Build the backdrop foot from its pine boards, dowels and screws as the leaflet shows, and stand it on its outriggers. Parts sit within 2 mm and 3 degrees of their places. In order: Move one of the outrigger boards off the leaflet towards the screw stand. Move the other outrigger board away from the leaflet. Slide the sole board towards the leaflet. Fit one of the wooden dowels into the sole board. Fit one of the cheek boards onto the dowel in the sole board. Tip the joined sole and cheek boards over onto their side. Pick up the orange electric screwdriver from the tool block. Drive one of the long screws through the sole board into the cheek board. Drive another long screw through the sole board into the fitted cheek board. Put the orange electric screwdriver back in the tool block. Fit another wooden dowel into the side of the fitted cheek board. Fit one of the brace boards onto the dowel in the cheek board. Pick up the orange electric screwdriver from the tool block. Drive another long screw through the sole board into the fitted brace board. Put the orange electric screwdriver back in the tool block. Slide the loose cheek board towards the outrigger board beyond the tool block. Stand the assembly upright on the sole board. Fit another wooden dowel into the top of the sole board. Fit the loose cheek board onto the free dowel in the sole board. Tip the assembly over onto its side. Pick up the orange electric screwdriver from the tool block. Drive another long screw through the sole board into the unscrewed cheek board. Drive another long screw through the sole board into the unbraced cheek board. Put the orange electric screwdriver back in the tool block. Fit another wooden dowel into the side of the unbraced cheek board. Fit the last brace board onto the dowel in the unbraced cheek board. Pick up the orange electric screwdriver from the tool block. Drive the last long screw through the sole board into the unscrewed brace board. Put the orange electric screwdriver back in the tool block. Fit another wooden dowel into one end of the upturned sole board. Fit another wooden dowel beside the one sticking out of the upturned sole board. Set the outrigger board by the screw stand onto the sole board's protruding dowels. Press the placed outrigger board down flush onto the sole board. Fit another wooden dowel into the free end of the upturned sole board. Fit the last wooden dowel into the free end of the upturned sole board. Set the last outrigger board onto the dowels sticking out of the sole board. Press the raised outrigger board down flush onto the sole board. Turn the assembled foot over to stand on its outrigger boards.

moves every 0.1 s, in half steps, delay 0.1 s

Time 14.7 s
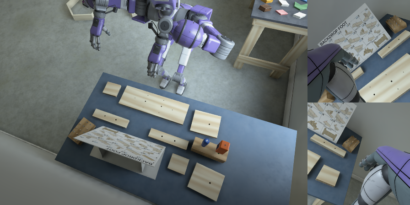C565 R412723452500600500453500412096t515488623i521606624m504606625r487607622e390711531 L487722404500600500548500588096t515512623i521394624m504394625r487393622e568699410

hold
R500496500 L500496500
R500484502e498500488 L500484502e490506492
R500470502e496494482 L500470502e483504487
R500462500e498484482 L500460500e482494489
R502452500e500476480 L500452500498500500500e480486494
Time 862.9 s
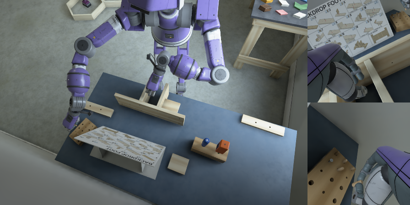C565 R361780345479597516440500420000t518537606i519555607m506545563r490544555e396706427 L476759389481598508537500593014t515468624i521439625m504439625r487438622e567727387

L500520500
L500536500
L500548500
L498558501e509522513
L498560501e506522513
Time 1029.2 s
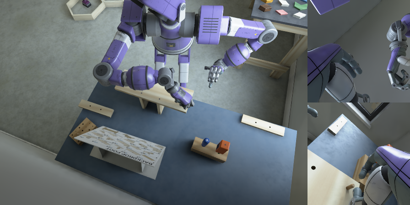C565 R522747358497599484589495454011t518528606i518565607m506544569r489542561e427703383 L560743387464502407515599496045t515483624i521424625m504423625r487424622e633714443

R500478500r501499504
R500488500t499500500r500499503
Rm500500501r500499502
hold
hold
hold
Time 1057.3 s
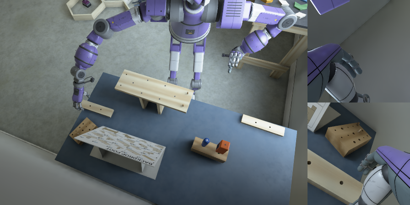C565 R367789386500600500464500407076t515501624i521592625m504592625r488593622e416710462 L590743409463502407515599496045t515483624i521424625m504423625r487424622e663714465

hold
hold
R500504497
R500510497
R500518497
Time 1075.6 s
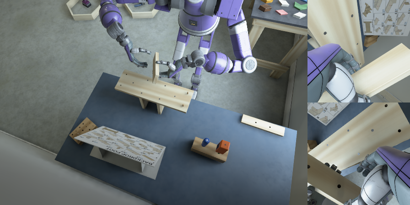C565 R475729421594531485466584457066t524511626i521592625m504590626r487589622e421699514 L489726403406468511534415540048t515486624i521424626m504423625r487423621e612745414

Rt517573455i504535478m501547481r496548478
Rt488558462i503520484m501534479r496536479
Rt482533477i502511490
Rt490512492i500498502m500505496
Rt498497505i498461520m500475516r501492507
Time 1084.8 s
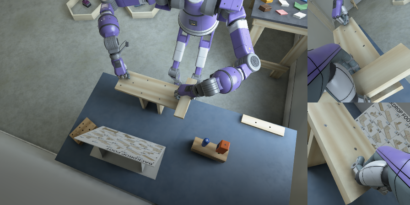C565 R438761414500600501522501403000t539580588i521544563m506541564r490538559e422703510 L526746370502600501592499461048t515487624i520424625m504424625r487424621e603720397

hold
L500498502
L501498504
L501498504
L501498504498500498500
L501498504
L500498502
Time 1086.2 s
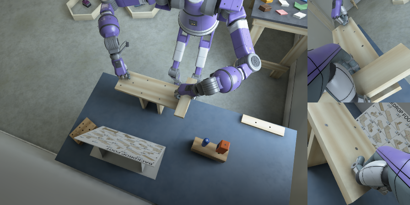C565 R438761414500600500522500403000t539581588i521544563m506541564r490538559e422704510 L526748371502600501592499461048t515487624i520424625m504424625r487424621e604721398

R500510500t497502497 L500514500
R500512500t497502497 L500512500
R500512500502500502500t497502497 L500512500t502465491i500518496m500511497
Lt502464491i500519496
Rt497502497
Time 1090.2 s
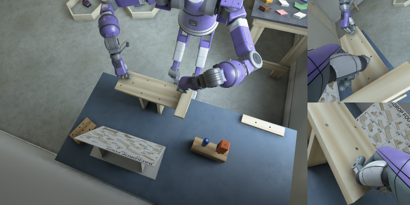C565 R438761414499600501522501403000t538580586i521544563m506541564r490538559e422704510 L526730371502600500592499461000t540429601i521458568m505460571r490464572e602712395

Lt495504501i500500496m500499493
Lt499504501m500500497r500499494
Lt508490490
Lt506484483
Lt502485485
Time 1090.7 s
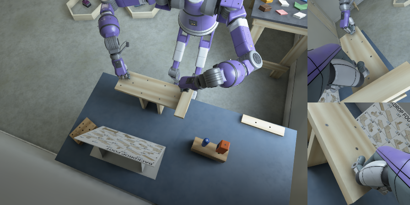C565 R438761414499600501522501403000t538580586i521544563m506541564r490538559e422704510 L526730371502600500592499461000t540428598i521458564m505460564r490463559e602712395

Lt499492491
Lt499496496
hold
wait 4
L496498513500496500500
L491498532500490500500
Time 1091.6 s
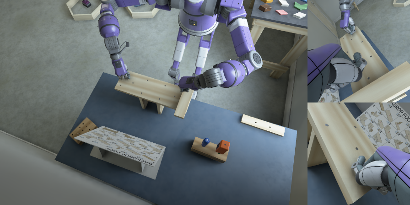C565 R438761414499600501522501403000t538580586i521544563m506541564r490538559e422704510 L526730371502600501592499462000t542419587i521457563m505460564r490463559e602712395

L486496555500484500500
L479494570500478500500
L470506569500470500500
L464522556500468502500
L469528533500474502500
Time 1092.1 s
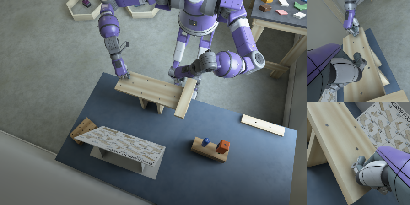C565 R438761414499600501522501403000t538580586i521544563m506541564r490538559e422704510 L519731388501600500599499485000t542419587i521457563m505460564r490463559e606716396

L472526515498482500500e456568515
L478526503500482500500e416618533
L482530499502480500500e420608543
L484532501500482500500e430584543
L483536497498476498500e437572548
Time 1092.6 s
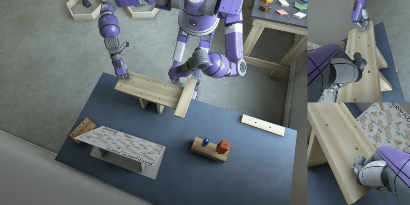C565 R438761414499600501522501403000t538581586i521544563m506541564r490538559e422704510 L514738390501600500600499501000t542419587i521457563m505460564r490463559e593735402

L486548490500468498500e442570556
L510538476500470498500e477548544
L544520461500478498500e519522517
L569504451498484500500e545504501
L579500447498488500500
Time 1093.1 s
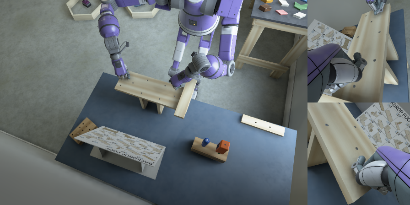C565 R438761414499600501522501403000t538581586i521544563m506541564r490538559e422704510 L520746382501600501596499526000t542419587i521457563m505460564r490463559e587749413

L570502453498490498500
L553512465500492498500
L529516479
L513516490
L504512497500500500500
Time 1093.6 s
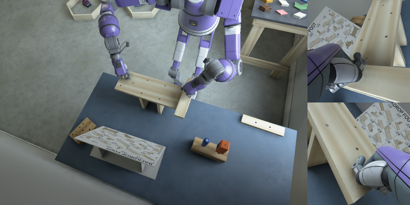C565 R438761414499600501522501403000t538581586i521544563m506541564r490538559e422704510 L532749374501600500595499532000t542419587i521457563m505460564r490463559e596749414

hold
hold
R498498498 L500504500
L500508500
R500500500 L500514502500498500500
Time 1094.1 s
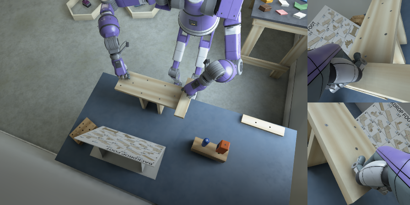C565 R438761414499600501522501403000t538581586i521544563m506541564r490538559e422704509 L532750374501600500595499532000t542419587i521457563m505460564r490463559e597750414

R500504500 L500518502
R500508500 L500520500
R500512500 L500520500
R500516500t496503496 L502522500t495498496
R500520500 L502526500t496499497
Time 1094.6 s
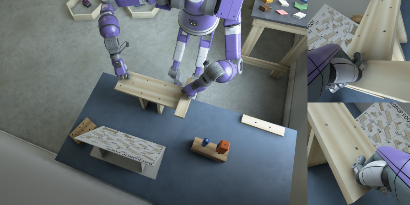C565 R438761414499600500522500403000t538581586i521544563m506541564r490538559e422704509 L532753374500600499595500533000t542419587i521457563m505460563r490463559e598752417

R500522502t497503496 L500528500t496500498
Rt497503496 Lt497501498
L502524500
Rt497502496 Lt497500498
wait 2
R500520502 L502526500
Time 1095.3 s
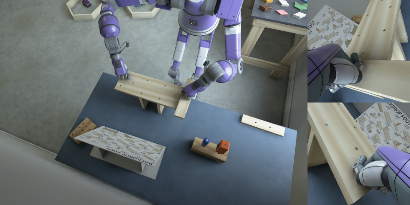C565 R438762413499600498522499403000t537581583i521544563m506540564r490538559e422704510 L532754374499600498595501533000t537420583i521458563m505460563r490463559e598752418

R500518502t501502500 L502528500
R500520502 L502534500
R500524502t500502500 L502538500
R500526502t497503496 L502538500
R500528502 L502538500t499496501
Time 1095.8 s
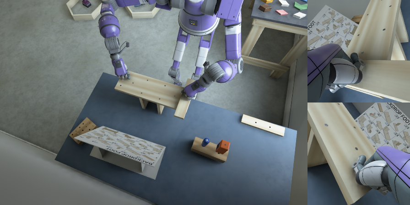C565 R438762413499600498522498403000t538581584i521544563m506540564r490538559e422704510 L532755374498600498595502533000t537420582i521458563m505460563r490463559e599753418

Lt496494499
Rt497503496 Lt495493497
Rt497502496 Lt494494494
Lt494495491
Rt500501501 Lt495497493
hold
Rt500502500 Lt504500502
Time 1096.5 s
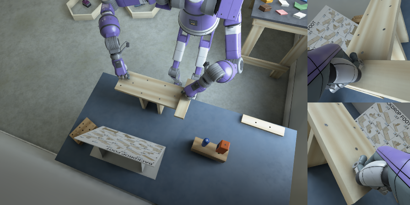C565 R438762413499600498522498403000t537581583i521544563m506540563r490538559e422704510 L532755374498600497595503533000t535417582i521456563m505461563r490463559e599753419

R499526504t497502498 L502538502
Rt497503496 L504540501t503499502
Rt497502496 L504542501t498500500
Rt497502496 L504542501t496500498
Rt498502498 Lt497502499
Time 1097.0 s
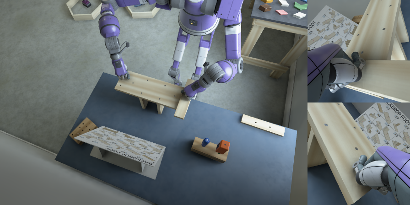C565 R438762413499600498522498403000t536581583i521544563m506540563r490538559e422704510 L532756374498600497594503533000t538418583i521457563m505461563r490463559e599754419

Rt500502500 Lt498502499
Lt498502499
Rt500502500 Lt498501498
R498528502t497502497
hold
Rt497501497 Lt503497503
Rt497502497 L504542501
Rt499502499 Lt503497503
Rt500502500 L504544499t498497502
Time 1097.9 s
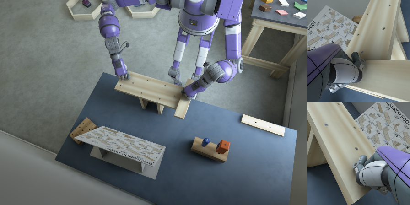C565 R438762413499600498522498403000t537581583i521544563m506540563r490538559e422704510 L532756374498600497594503533000t540418584i521457563m505461563r490463559e599754419

Lt496498498
Rt497502498 Lt495498496
Rt497502496 Lt497501498
Rt497502497 Lt498502499
Rt497502496 Lt498503500
Rt499502499 L504542501
Rt500502500
hold
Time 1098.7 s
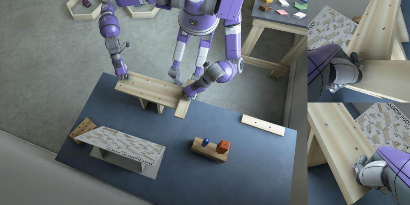C565 R438762413499600498522498403000t537582583i521544563m506540563r490538559e422704510 L532756374498600497594503533000t536420581i521458563m505461562r490463559e599754419

R499524504t499502500 L504536501
R498518502t497502497 L504530501
R498510502t497501497 L502516500
R500502502 L501504496t503497503
R500498502t499502499 L495496483
R500496500t500502500 L489492467
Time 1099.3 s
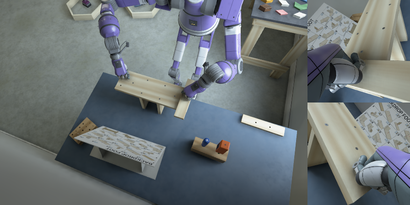C565 R438761414499600500522501403000t537581583i521543563m506541564r490538559e422704510 L532755372501600499595499533000t539419585i521458563m505460563r490463559e598752417

L481494456t501498500
Rt500502500 L478500453
R500504500 L484508462t500498499
R500508500m500500499 L490514473
R500512500 L494518487
